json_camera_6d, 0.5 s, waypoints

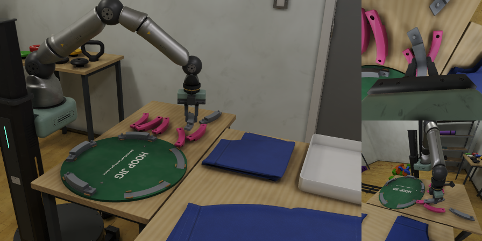R 43 -7 1539, 0 91 41, 100 3 -6, 25. Camera 685, 0 -91 -41
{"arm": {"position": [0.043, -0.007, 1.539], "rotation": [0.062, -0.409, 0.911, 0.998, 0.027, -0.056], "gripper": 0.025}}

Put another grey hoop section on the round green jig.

{"arm": {"position": [0.004, 0.067, 1.385], "rotation": [-0.144, -0.401, 0.905, 0.990, -0.060, 0.131], "gripper": 0.000}}
